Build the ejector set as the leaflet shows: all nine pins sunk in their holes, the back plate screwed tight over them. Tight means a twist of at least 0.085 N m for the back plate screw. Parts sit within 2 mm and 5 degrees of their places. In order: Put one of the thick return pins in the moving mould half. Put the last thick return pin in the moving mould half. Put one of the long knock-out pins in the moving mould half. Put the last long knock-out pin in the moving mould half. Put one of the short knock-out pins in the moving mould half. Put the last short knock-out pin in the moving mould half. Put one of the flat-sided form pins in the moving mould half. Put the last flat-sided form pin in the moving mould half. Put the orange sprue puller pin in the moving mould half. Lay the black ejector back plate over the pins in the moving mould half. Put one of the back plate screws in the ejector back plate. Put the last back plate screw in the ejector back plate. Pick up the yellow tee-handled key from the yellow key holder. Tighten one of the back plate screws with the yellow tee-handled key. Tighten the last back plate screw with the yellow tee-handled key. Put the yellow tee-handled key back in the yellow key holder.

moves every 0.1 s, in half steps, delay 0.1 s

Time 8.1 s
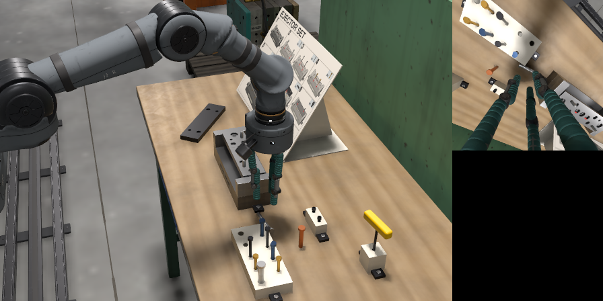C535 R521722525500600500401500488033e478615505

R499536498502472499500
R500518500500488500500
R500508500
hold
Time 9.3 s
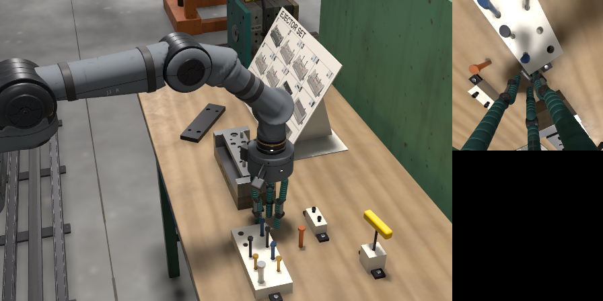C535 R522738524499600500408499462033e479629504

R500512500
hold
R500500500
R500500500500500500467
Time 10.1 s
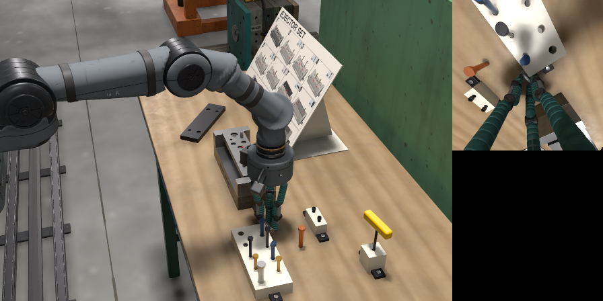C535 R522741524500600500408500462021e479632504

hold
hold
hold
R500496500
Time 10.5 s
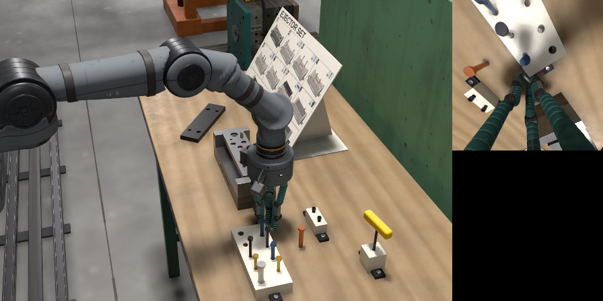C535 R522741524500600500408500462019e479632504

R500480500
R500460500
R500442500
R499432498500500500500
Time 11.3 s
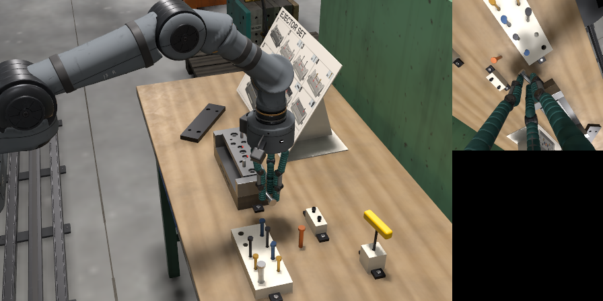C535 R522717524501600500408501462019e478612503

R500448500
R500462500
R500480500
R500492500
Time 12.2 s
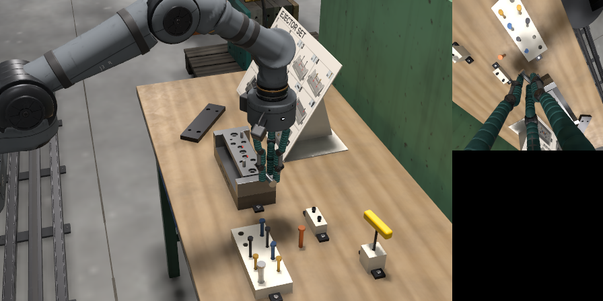C535 R522706524500600500408500462019e475604502

R488486532513474481500
R487492535513472481500
R491496537512472479500
R492498539510472480500
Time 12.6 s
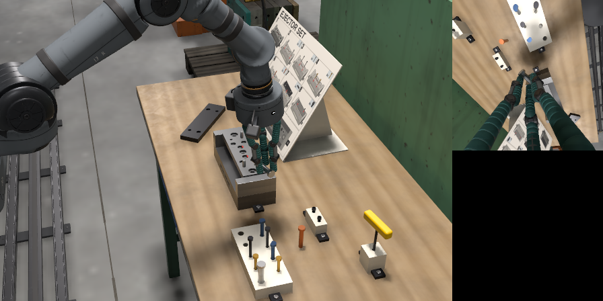C535 R520704531513599510418516445019e470595501

R489498538510472478500
R487498539510472478500
R489498538509472476500
R491498537506472475500
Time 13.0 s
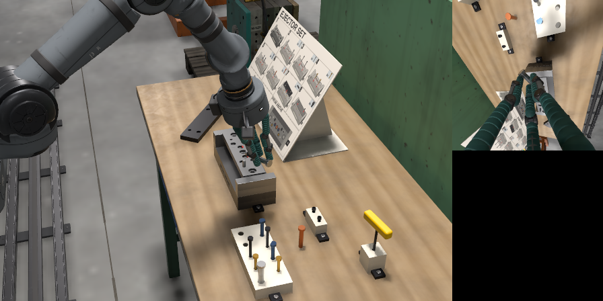C535 R518703539526594521436534431019e466590501

R489498538506474475500
R489498538506474475500
R489498538503474474500
R489498538503476472500
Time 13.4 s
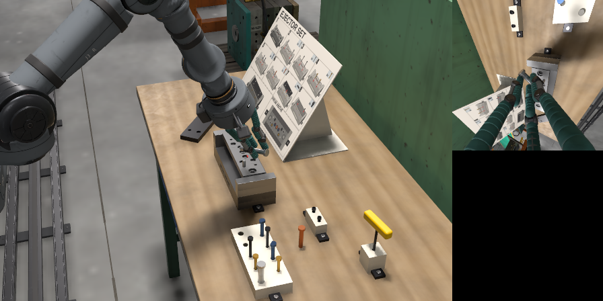C535 R516703548539587532459547422019e461591502

R489498543502476471500
R488498541502476471500
R489496538502478471500
R491496537501480469500
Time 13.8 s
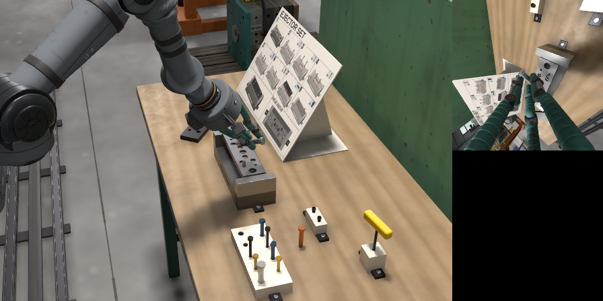C535 R513703556550576541485554417019e459593507

R489498538498480468500
R487498539498480468500
R488498541498482468500
R489498538497484466500
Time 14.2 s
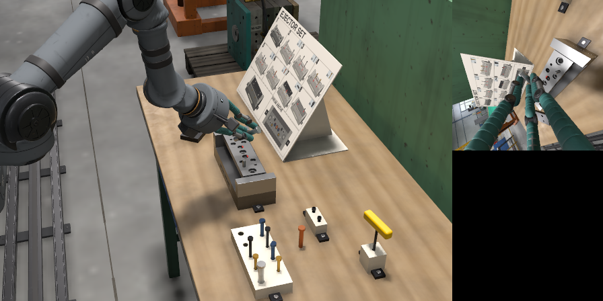C535 R511702563559565548508555417019e456599514

R488496536496484467500
R489496538496484467500
R489496538497486464500
R487498539497488464500
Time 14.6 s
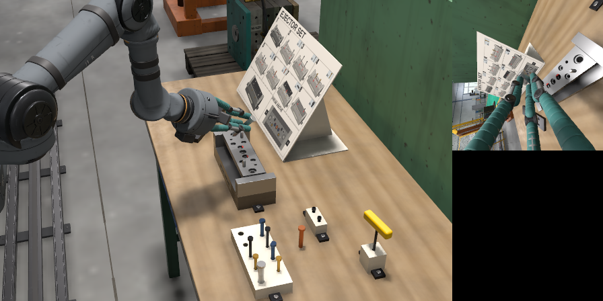C535 R508701573567549556534546418019e452608522

R487498539495490465500
R488496536495490465500
R488496536494490463500
R486498537494492463500
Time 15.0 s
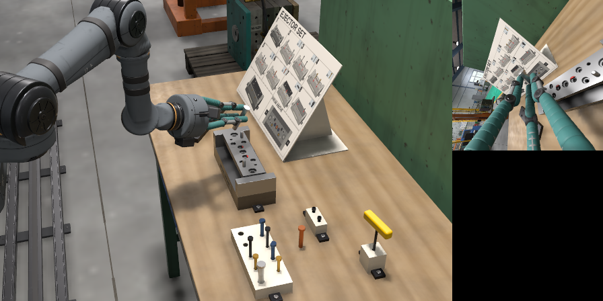C535 R506701580573534559550533420019e448620529

R486498537494494463500
R488502536493496466500
R489510534493496466500
R490520527495496469500
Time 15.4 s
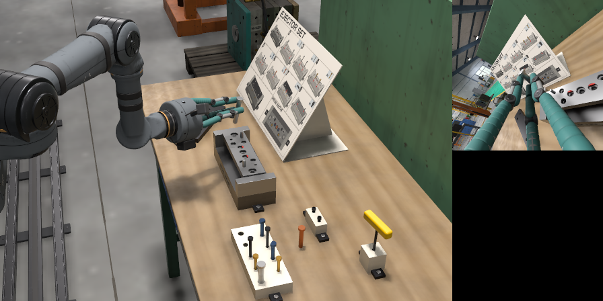C535 R503700588576516562561514422019e443632534

R493528514496498482500
R498532505
R499520503
R500510500501500502500
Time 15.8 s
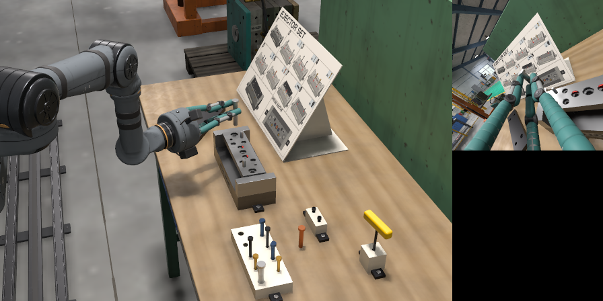C535 R501706593577504563563499423019e440645536

hold
hold
hold
R496512495
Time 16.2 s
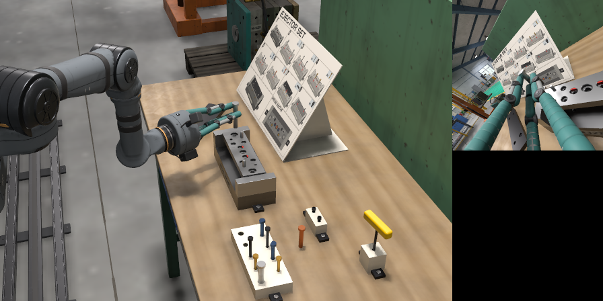C535 R501707593577504563563500423019e440647536

R494526492502500499500
R495528494
R497524497
R499520498
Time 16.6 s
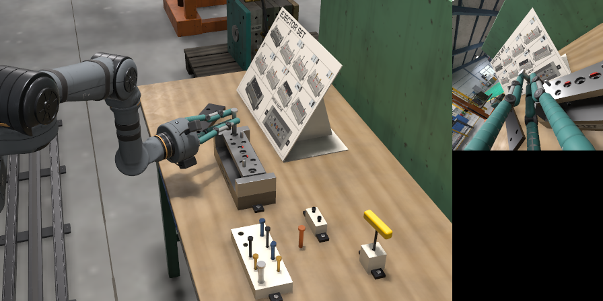C535 R500712592577503563563500423019e440651535

R499516498
R499510503
R501506502
hold
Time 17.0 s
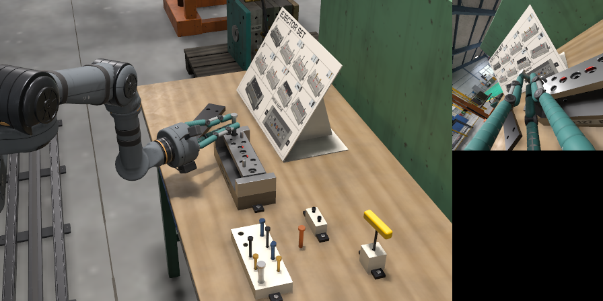C535 R500715592577504563563500423019e439655535

hold
hold
R501506502
R501512502
hold
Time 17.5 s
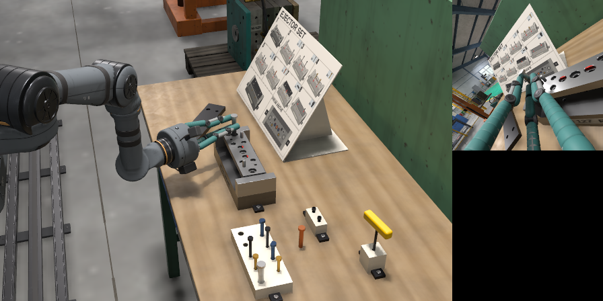C535 R500716592577504563563500423019e439655535

hold
hold
R501500502500500500510
R501500502500500500506
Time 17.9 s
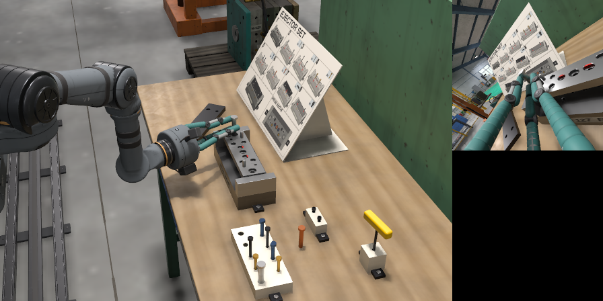C535 R500717592577504563563500423019e439656535

hold
hold
R499500498
hold
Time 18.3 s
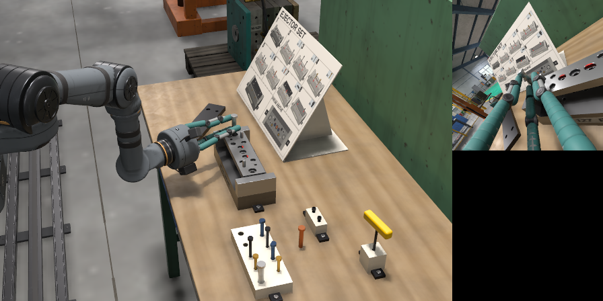C535 R500717592577504563563500423025e439656535

R499500498
R492498493
R485496487
R482496484
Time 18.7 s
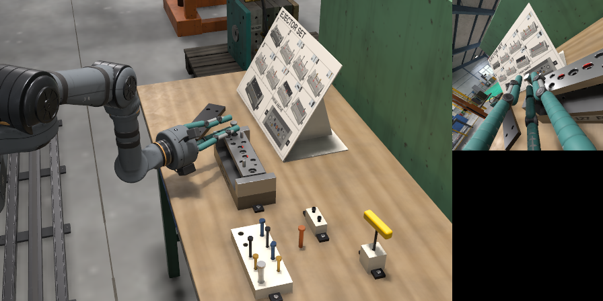C535 R499717591577504563563500423025e439656535

R481496487
R485498487
R489498490e490502492
hold
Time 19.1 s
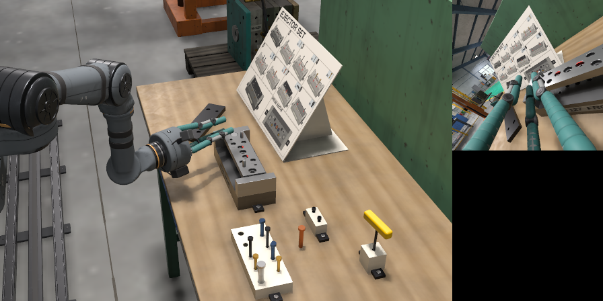C535 R496716588577504563563500423025e437655535

hold
hold
hold
R497480497494498507500
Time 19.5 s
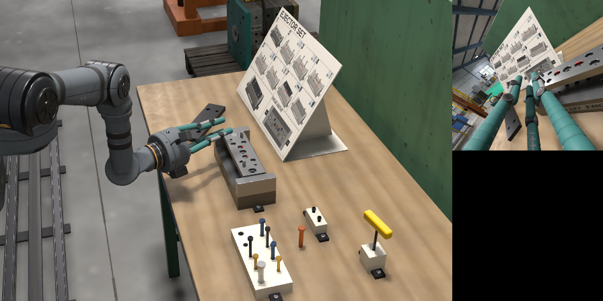C535 R495716588577504563563500423025e436655534

R493458494491498515500
R493446485495502527500
R494446478502506537507
R502454462506512541500
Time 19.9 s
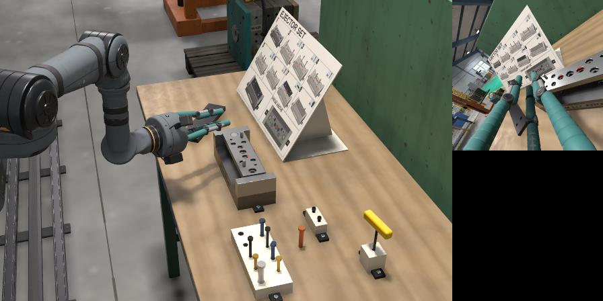C535 R493707586576518563563507422025e437639536

R507466448509518544500
R511482438511522548500
R514496434514524549500
R515502432516528548500
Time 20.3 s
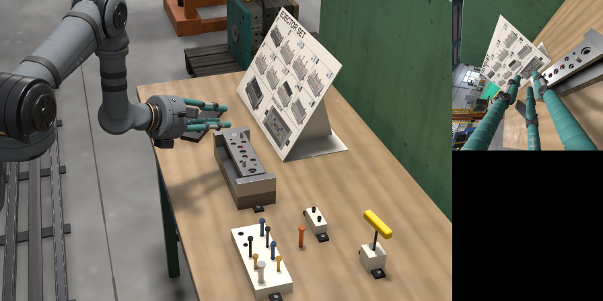C535 R494701576574536556549529417032e439616532

R515504432518532549500
R515504433520536548500
R515504432520538548500e523444441
R513502432522538547500
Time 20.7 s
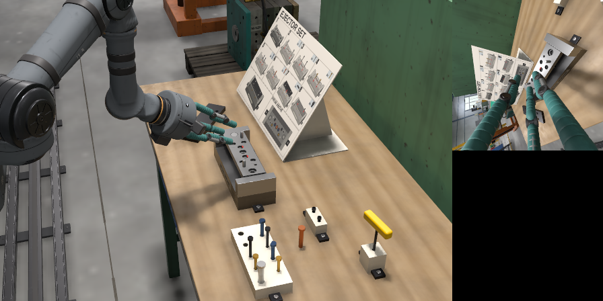C535 R498702560568558545508555417032e445602522

R513502432522540547500
R514502434521542545500
R514504434518544544500
R513502432518546543500
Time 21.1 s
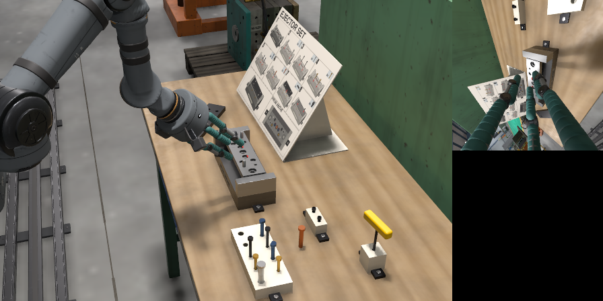C535 R501702545558573536463563431032e450592509

R513502432518546540500
R513502432516546539500
R514502434513546538500
R513502437512546536500
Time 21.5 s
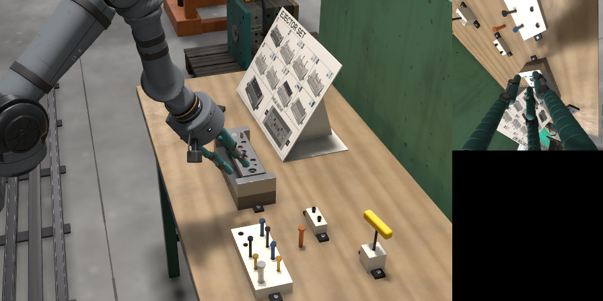C535 R504703530545585528426553459032e455586496

R512502435511546534500
R511500433508544532500
R511500433505544531500
R513502437502542528500
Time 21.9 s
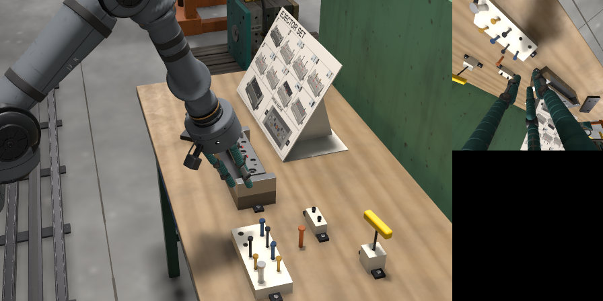C535 R506703515531593521406533493032e458584483

R513502437501542526500
R513502437498542523500
R511500433497542521500
R512500435496542520500
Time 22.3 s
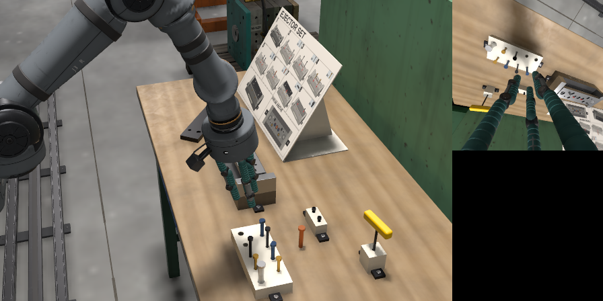C535 R509703501518597514404514524032e464584477

R514502434493542519500
R514502434492540517500
R513502437491538515500
R513510437491538513500
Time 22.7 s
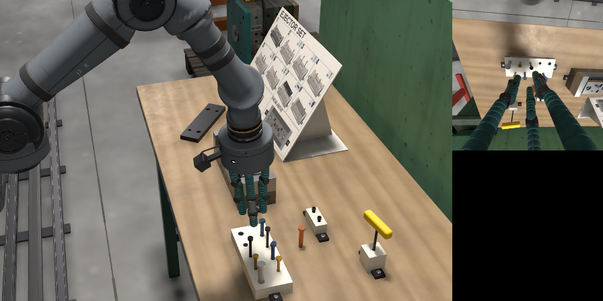C535 R512703487507600507415502552032e469585472

R513520441492534510500
R509536454493526508500
R506548471495518503500
R503548488
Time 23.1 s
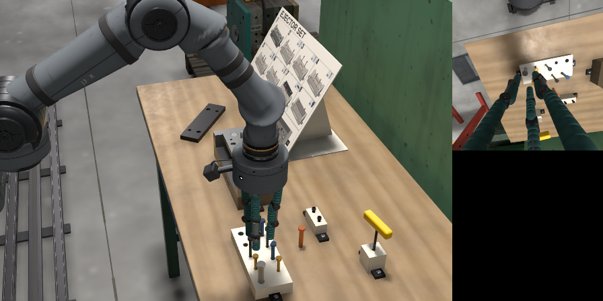C535 R514708476500600501428499570032e475591468

R500538496
R499520498500500500500
R502508499
hold
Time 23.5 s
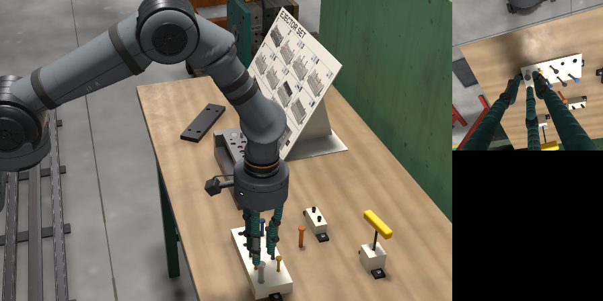C535 R515716474499600500431500572032e478597468

hold
hold
R500516500
R503532501
R504532500
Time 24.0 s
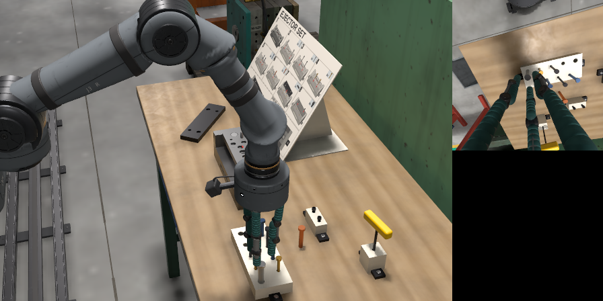C535 R515718474500600500431500572032e479598468

R503524501
R500512500
hold
hold
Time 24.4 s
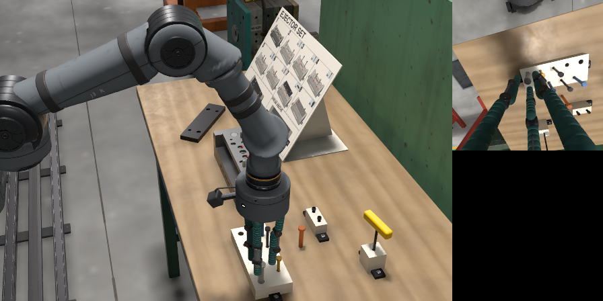C535 R515723474500600500431500572032e481602468

R500500500500500500482
hold
hold
hold
hold
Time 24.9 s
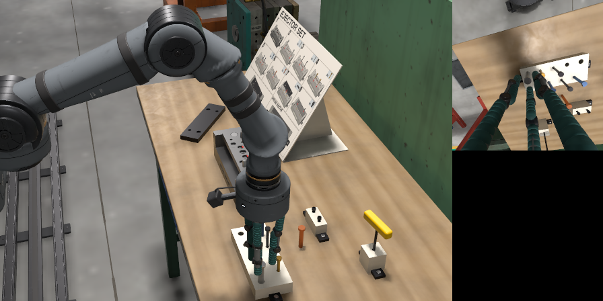C535 R515723474500600500431500572032e481602468

hold
hold
R500500500500500500494
hold
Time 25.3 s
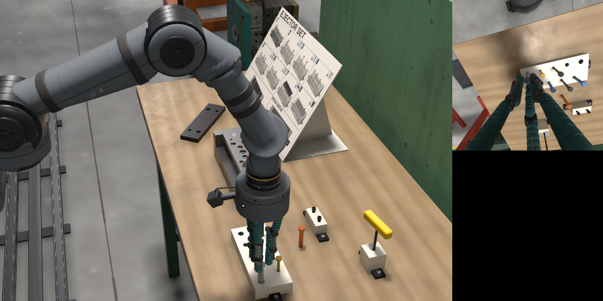C535 R515723474500600500431500572018e480602468

hold
R500496500
R500486500
R500480500
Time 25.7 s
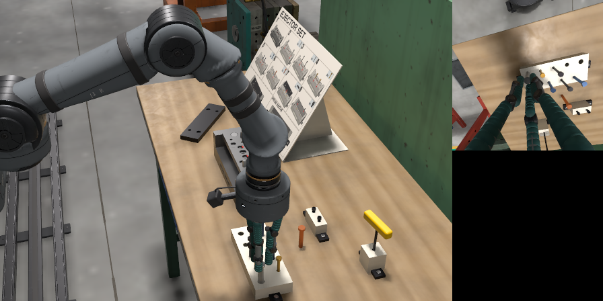C535 R515723474500600500431500572017e480602468

R500482500
R500488500
R500494500
hold
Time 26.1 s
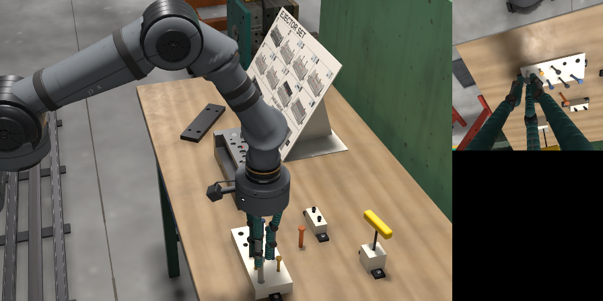C535 R515719474500600500431500572017e479599468

hold
R500510500
R502518499501500497500
R502518499
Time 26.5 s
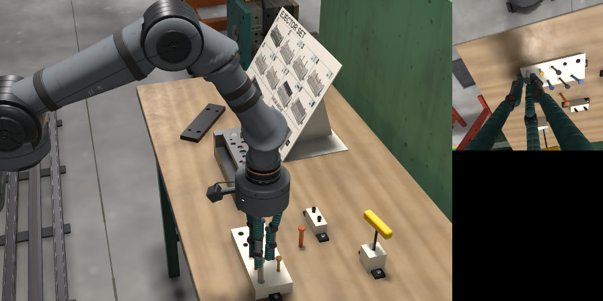C535 R515720474500600500431500572017e480600468

R502514499502500499510
R502510499500500500506
hold
R499504503
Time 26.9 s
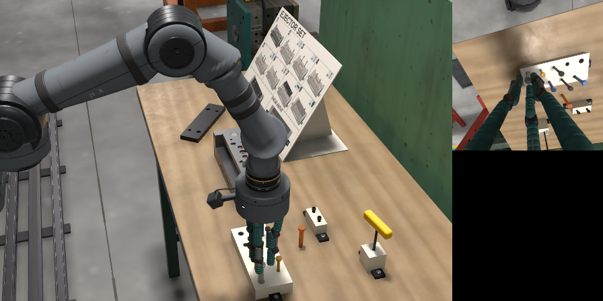C535 R516723474501600501431500572023e480602468

R498504501
hold
hold
R500500500500500500490
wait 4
